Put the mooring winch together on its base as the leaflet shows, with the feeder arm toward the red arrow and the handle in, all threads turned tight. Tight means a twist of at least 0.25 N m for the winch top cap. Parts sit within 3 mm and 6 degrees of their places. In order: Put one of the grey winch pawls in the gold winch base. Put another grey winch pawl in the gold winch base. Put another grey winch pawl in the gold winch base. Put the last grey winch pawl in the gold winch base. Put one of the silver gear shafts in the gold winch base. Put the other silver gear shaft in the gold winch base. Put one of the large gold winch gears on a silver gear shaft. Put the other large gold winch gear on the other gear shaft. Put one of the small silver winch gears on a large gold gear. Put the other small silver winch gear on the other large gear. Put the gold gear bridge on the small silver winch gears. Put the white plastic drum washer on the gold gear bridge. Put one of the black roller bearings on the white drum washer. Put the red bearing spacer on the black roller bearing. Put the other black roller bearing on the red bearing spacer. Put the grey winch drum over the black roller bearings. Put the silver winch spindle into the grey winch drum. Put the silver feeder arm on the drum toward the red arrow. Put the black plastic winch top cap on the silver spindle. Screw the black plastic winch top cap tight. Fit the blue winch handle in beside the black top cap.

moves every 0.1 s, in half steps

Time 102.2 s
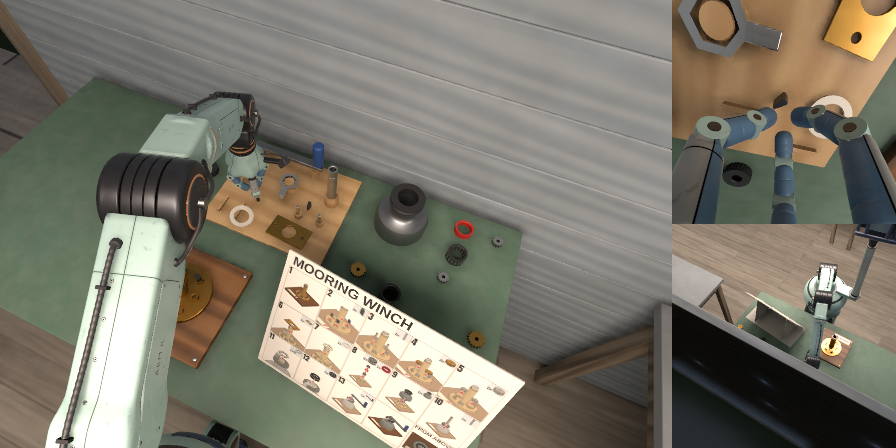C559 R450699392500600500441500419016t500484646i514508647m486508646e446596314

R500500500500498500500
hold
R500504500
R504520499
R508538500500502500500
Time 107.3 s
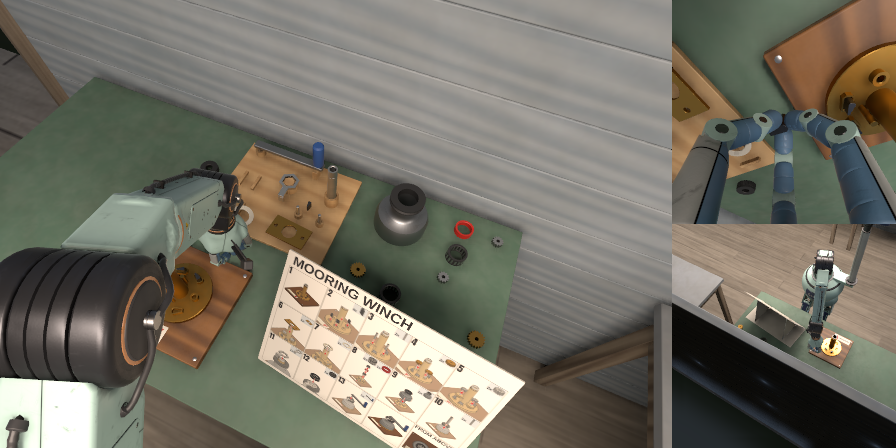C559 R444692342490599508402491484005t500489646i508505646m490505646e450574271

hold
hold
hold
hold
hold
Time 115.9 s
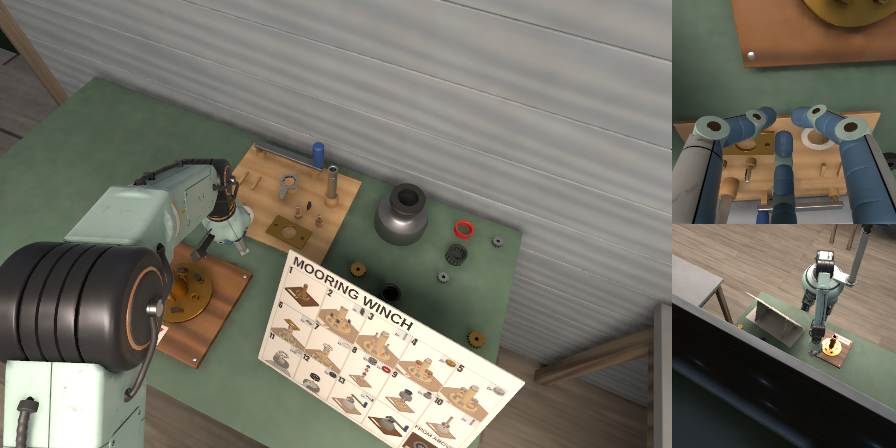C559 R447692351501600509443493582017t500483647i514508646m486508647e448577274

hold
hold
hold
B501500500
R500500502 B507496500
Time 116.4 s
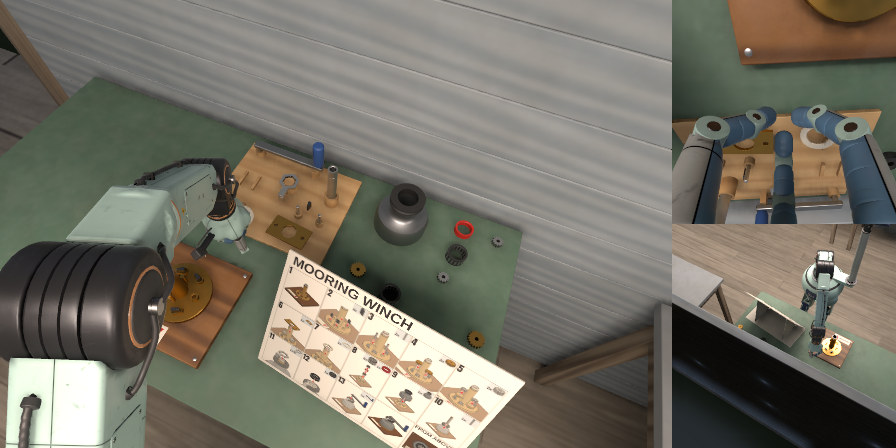C559 R447692352501600510443493582017t500483647i514508646m486508647e448578275

R500500502 B517488500
B529479500
B537473500
B540471500
B539472500
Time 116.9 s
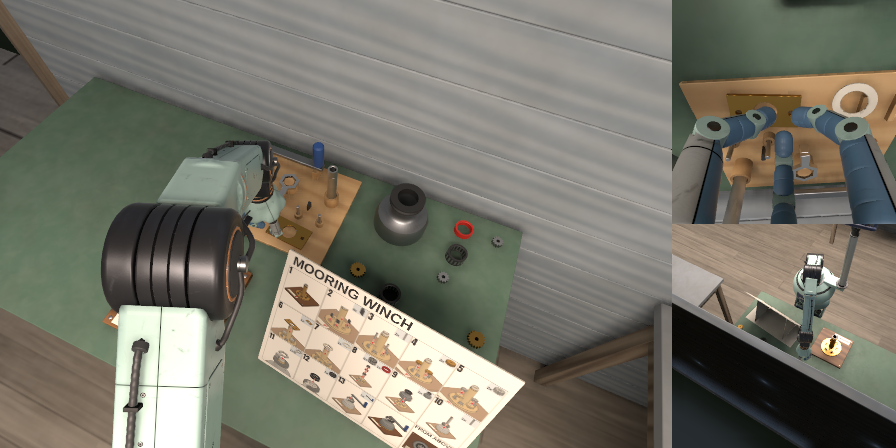C559 R466692364501600510443493582017t500483647i514508646m486508647e464578285

B534476500
B524483500
B512491500
hold
hold
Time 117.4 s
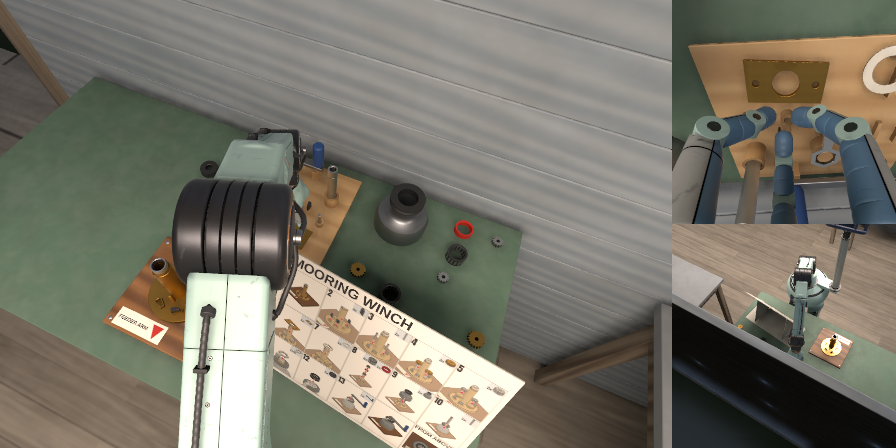C559 R475692369501600509443493582017t500483647i514508646m486508647e476579293

hold
hold
hold
hold
hold
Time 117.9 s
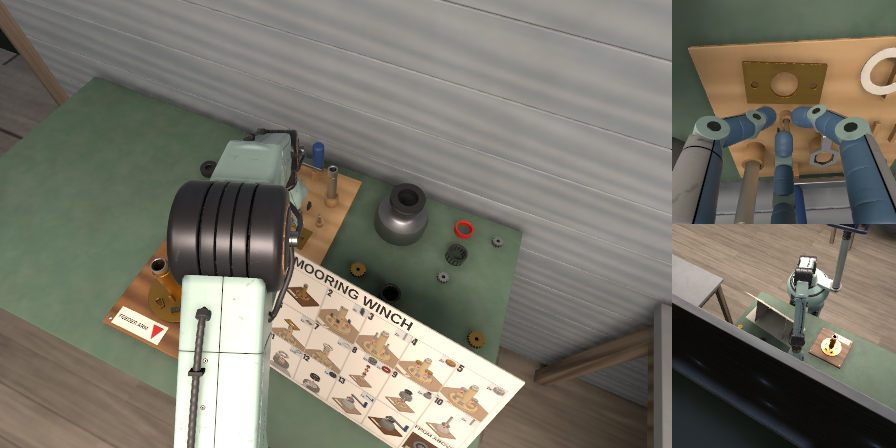C559 R475692369501600510443493582017t500483647i514508646m486508647e476579292

R515500527498498499500
R530502559497496497500
R540504581495496495500
R543508584495494495500
R531524563497494495500
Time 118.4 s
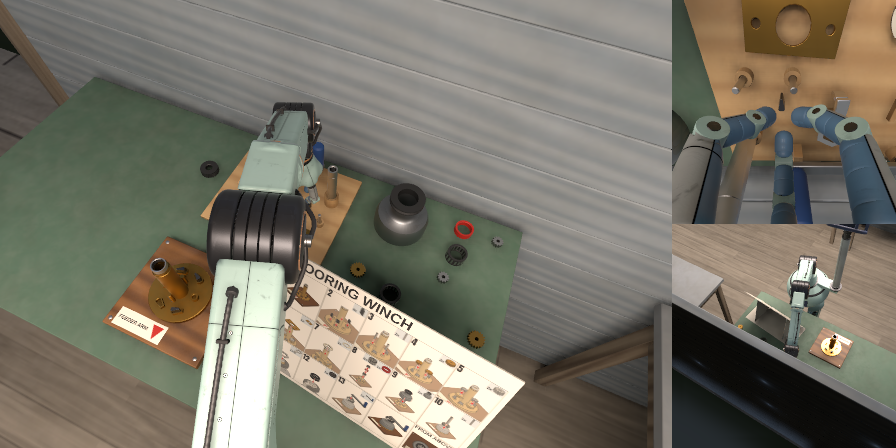C559 R484694386504600505440498580017t500483647i514508646m486508647e478595301

R518538535
R508526515
hold
R500500500
R498502500500500500500
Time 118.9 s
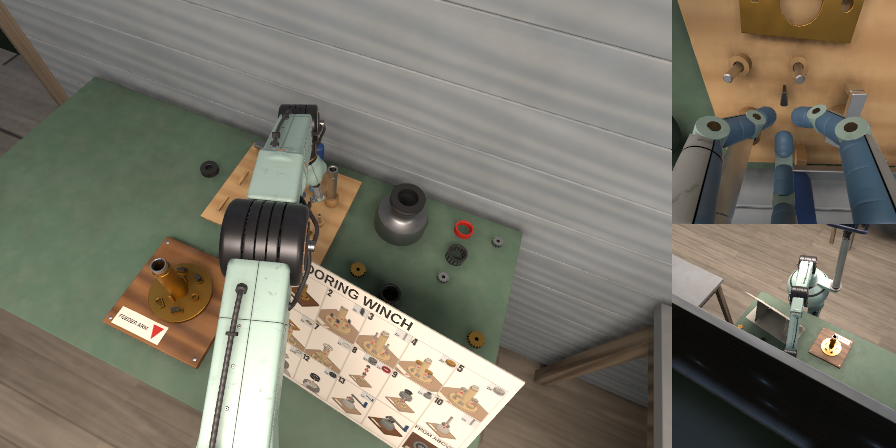C559 R486698389505600505439499579017t500483647i514508646m486508647e479604305

hold
R500500500
R500504500498500500500
R500522500492500500500
R500540500483500498500
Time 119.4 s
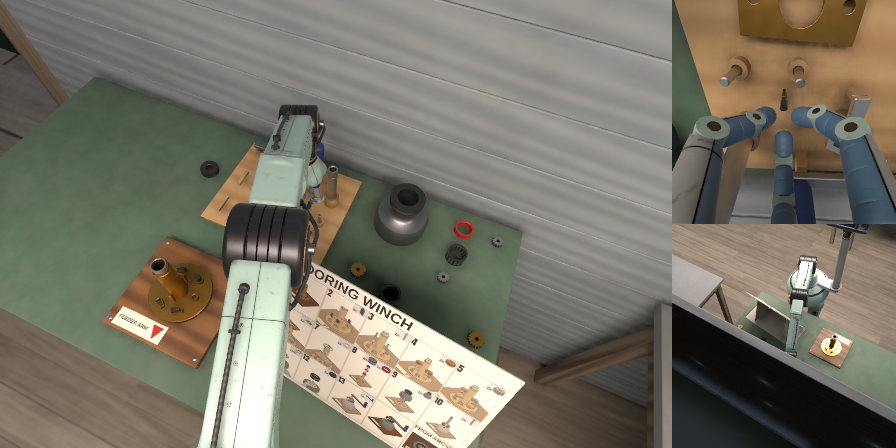C559 R485701389505600500439503579017t500483647i514508646m486508647e479608306

R500546502487500499500
R500540500496500499500
R501522498
R500506500500500500500
hold
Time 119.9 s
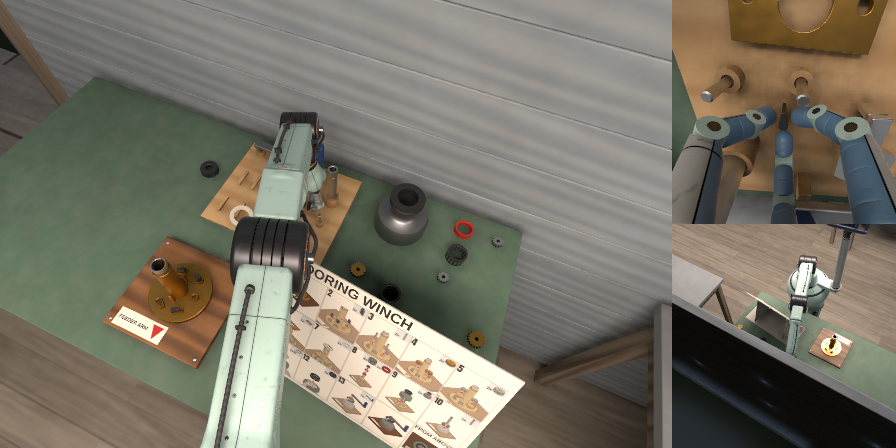C559 R486708389506600496439506579017t500483647i514508646m486508647e478620308

R500500500
hold
R500500500
Rt500505500i496498500m505498500
hold
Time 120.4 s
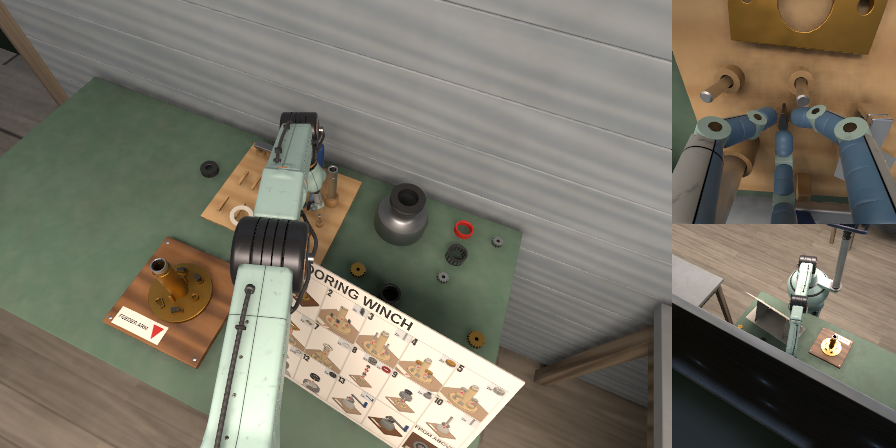C559 R486708389506600496439506579014t500485647i513507647m487507647e478620308

Rt500505500i496498500m505498500
Rt500505500i496497500m505497500
Rt500505500i496497500m505497500
Rt500500499i500499500m505497500
Rt500503498i497498498m503498498
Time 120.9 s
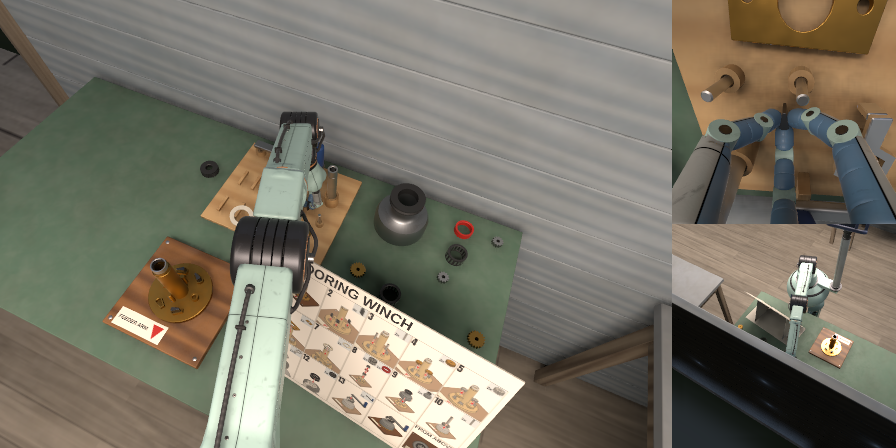C559 R486708389506600496439506579006t500488647i511506648m493505648e478620308

Rt500507496i492495495m506496495
R500498500t500507497m505497496
R500486500
R500474500i493495496
R500470500
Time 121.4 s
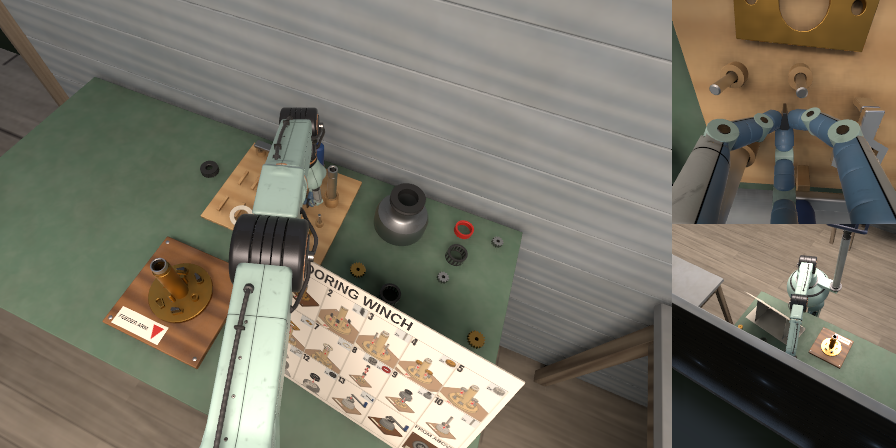C559 R486704389506600496439506579004t500490647i510506647m493504646e478618308

R500474500
R500484498
hold
hold
R500500502
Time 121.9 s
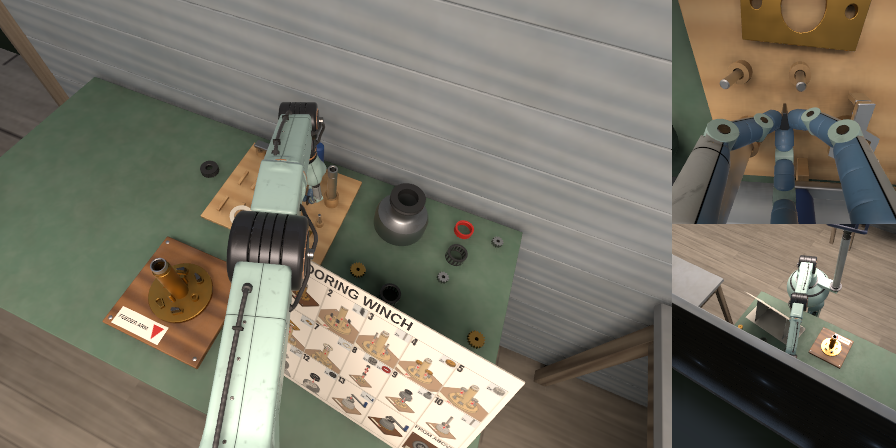C559 R485702389506600496439506579004t500490647i510506647m493504646e478615307

hold
hold
R496472499
R487444499
R458436497501500504500
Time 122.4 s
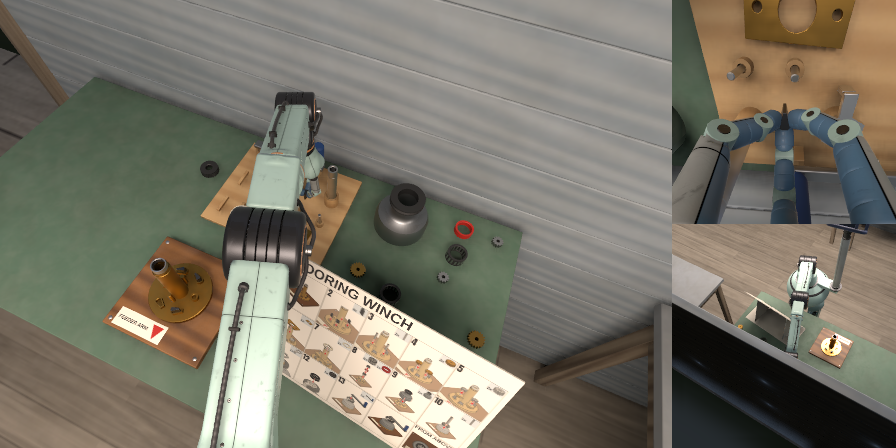C559 R483694389505600497439506579004t500490647i510506647m493504646e478612307

R429454494499500506500
R412486494499500506500
R410520494500500508500
R421552496502500508500
R440570498501500506500
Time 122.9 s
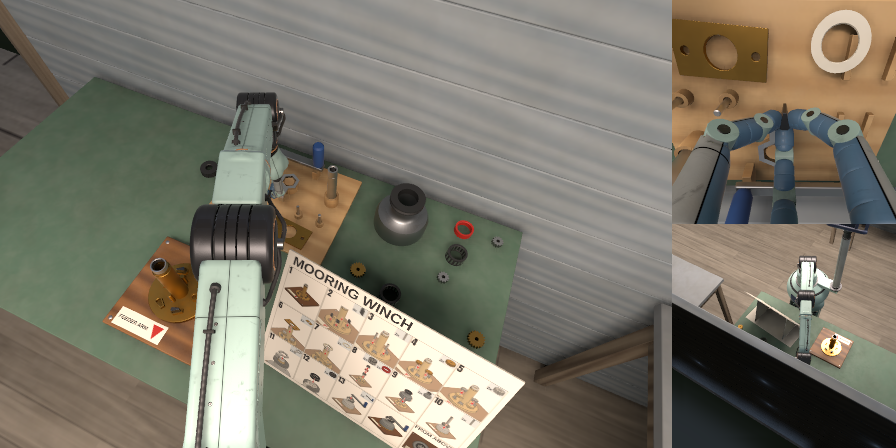C559 R461697388499600497439502579004t500490647i510506647m493504646e469609306

R465566498i493494496
R484554500
R498528500
Rm504498498
hold
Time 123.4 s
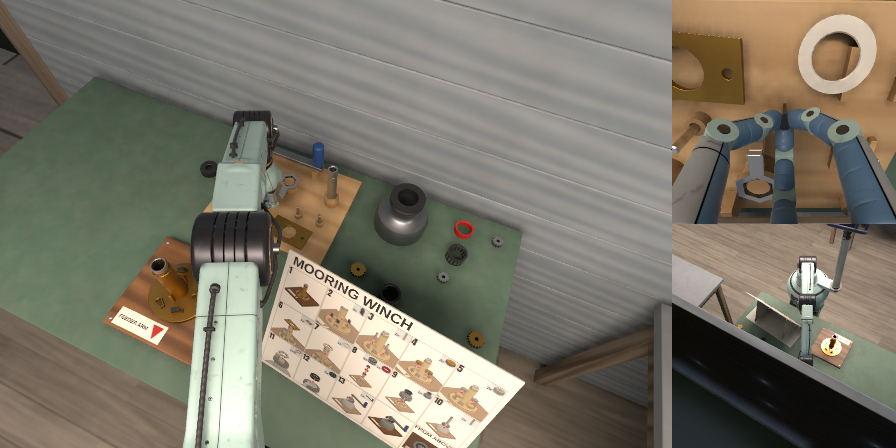C559 R458707387498600497439501579004t500490647i510506647m493505646e467615307

R500500500
hold
R500506500500500502500
R500512500499500504500
R500510500
hold
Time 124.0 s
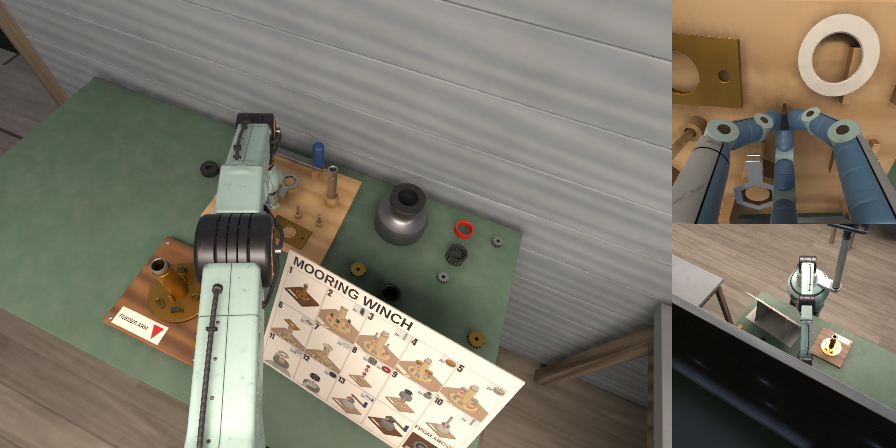C559 R458708388496600497439500579004t500490647i510506647m493505646e467617308

Ri492493495
hold
Rt500504498i494495496m503498498
Rt500501499i498498499m501499499
Rt500499500i501501500m499501500
Rt500497500i503502500m497502500
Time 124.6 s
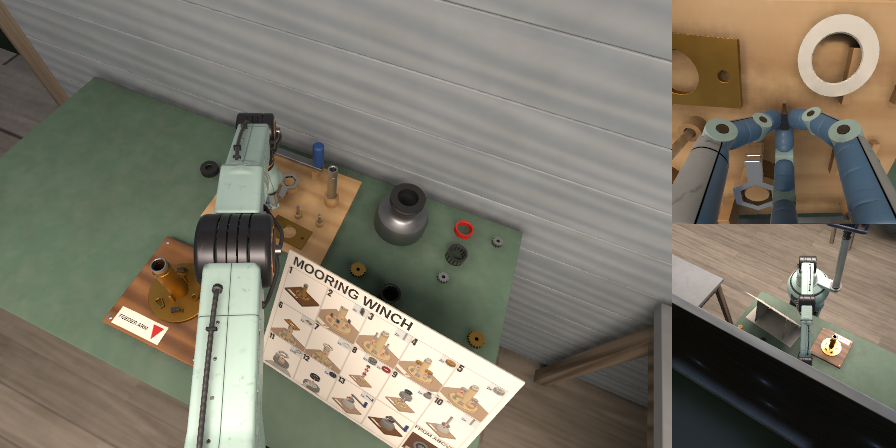C559 R458708388496600497439500579007t500489647i511507647m492505647e467617307

Rt500495500i505503500m496503500
Rt500494500i505502500m494503500
Rt500497500i502501500
hold
hold
hold
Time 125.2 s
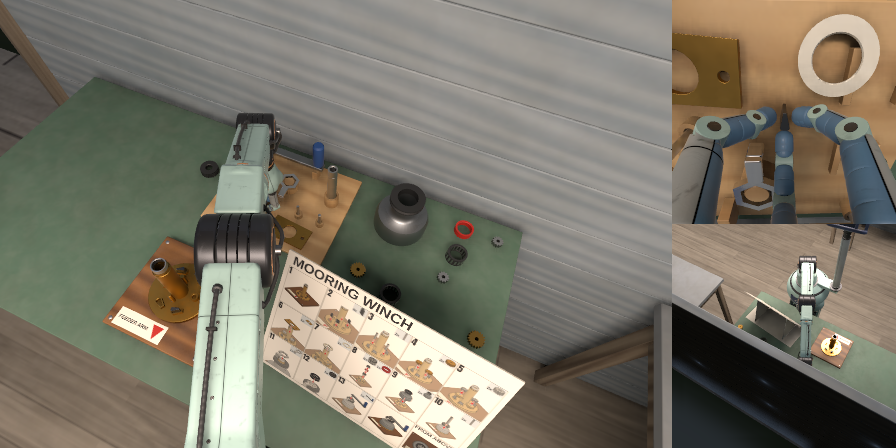C559 R458708388496600497439500579017t500483647i515509647m486508646e467617307

R500480498502502500500
R500458498501502498500
R497452497503506495500
R497462497504508493500
R500476498503506495500
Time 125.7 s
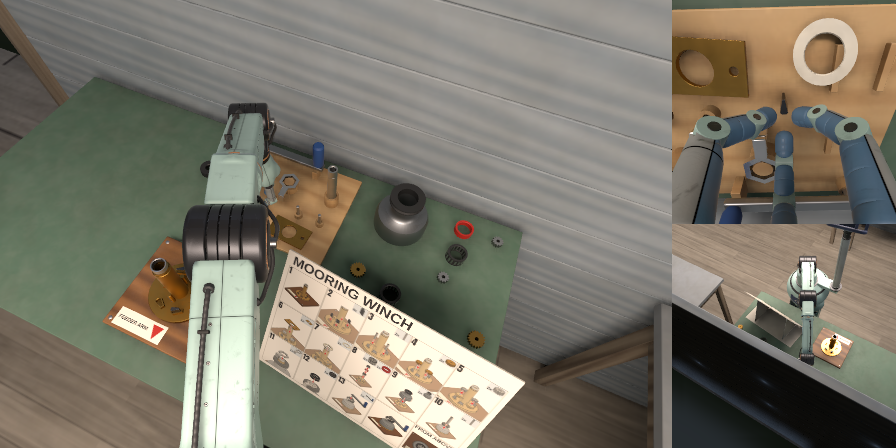C559 R457699387500600500442500581017t500484647i514509647m486508647e466608305

R500492500
hold
R500500500
hold
R500504500500498500500
R500522502500492500500
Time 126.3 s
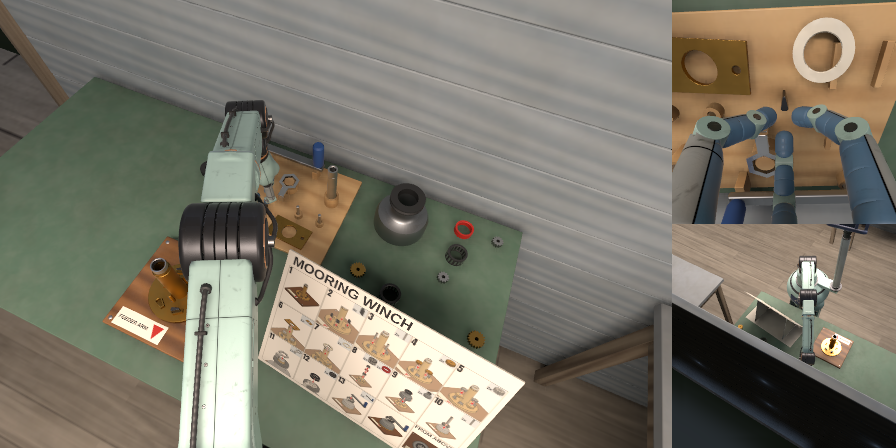C559 R457699387500600500442500582017t500484647i514509647m486508647e466607305

R500540502500488500500
R500544502500492500500
R500538502500496500500
R500522500
hold
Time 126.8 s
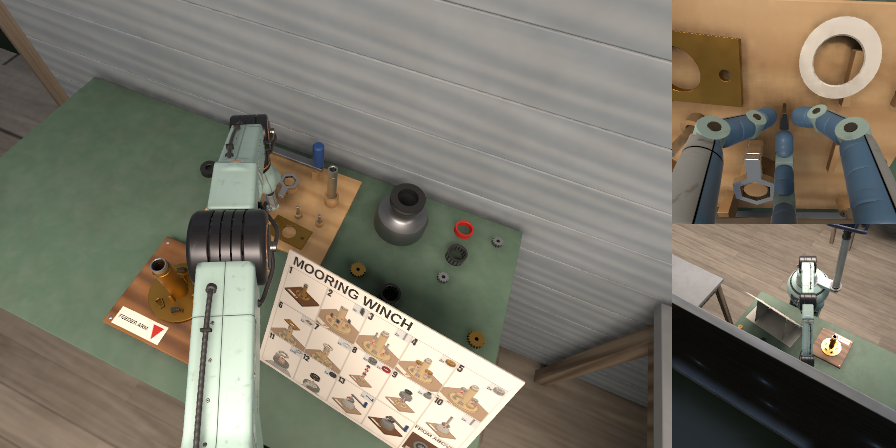C559 R457708387500600500437500578017t500484647i514509647m486508647e466614307

hold
Rt500505500i495497500m504497500
hold
Rt500505500i495497500m504497500
Rt500505500i495497500m505497500
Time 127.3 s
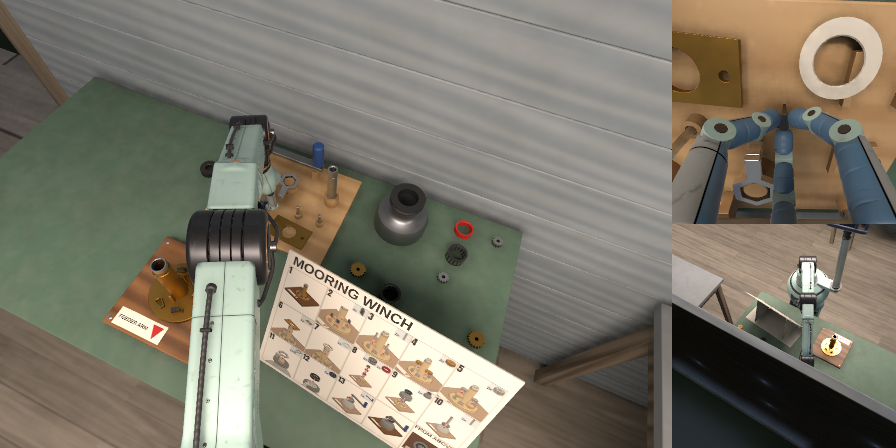C559 R457708387500600500437500578009t500488647i510506647m489506647e466613307

Rt500501500i499499500m505498500
Rm505497500
Rt500504498i494496497m504498498
Rt500507497i491495495m505497496
R500498500
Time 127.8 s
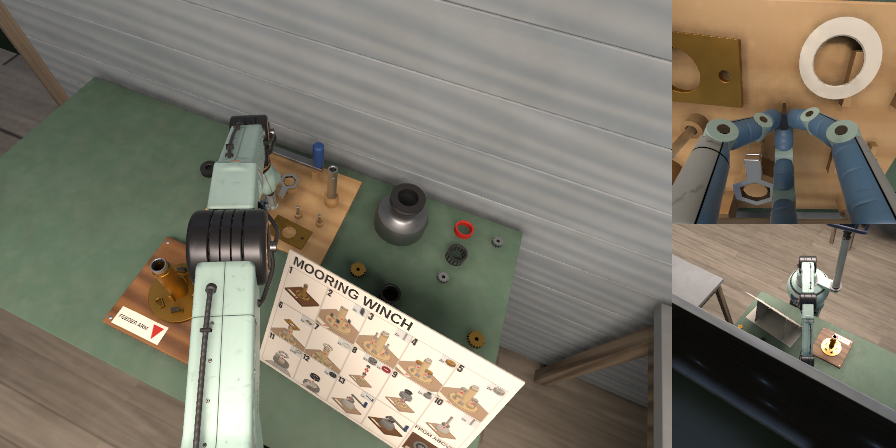C559 R457708387500600500437500578005t500489647i509506647m492504647e466613307

R500486500
R500474500i493494496
R500470500
R500474500
R500486500
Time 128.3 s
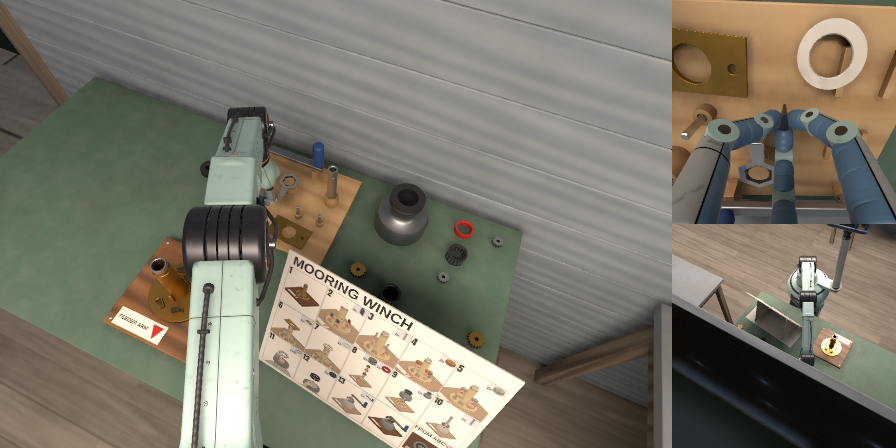C559 R457702387500600500437500578004t500490647i509506647m492505646e466609306

R500496500
hold
hold
R500518500499500504500
R502532501500500508500
R504526501
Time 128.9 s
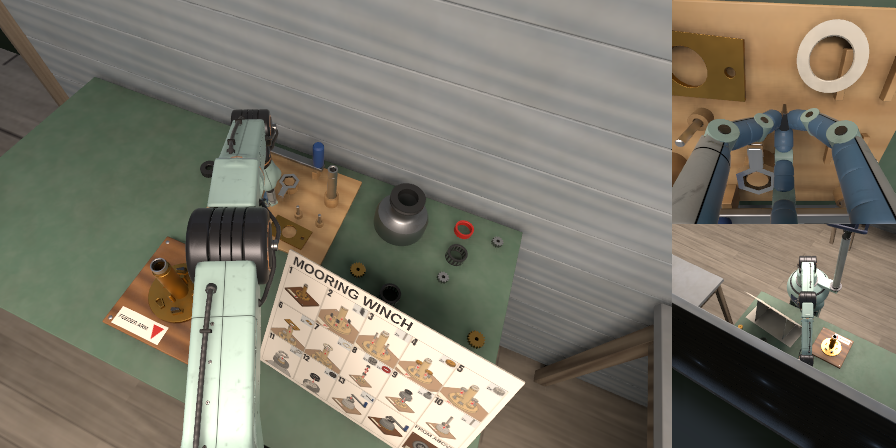C559 R457706387497600499437499578004t500490647i509506647m492505646e467612306

hold
hold
hold
R498508500498500500500
R498514500496500501500
